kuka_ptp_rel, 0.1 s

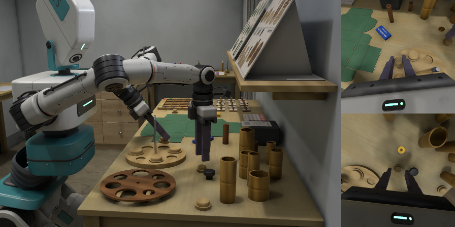R joints 117 16 -120 65 -57 83 20, 563 -131 59, 0 0 -100, 34 -94 0, 49. L joints 114 14 -99 124 -102 99 128, 418 63 63, 58 21 -79, 35 -94 0, 30. Torso joints 192. Base. Camera 579 -1248 458, -10 97 -23, 99 10 -2

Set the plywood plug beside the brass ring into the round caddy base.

L: PTP_REL {A1 -0.19, A2 -0.23, A3 -0.18, A4 -0.07, A5 -0.22, A6 -0.05, A7 0.21}
L: GRIP(18.4)
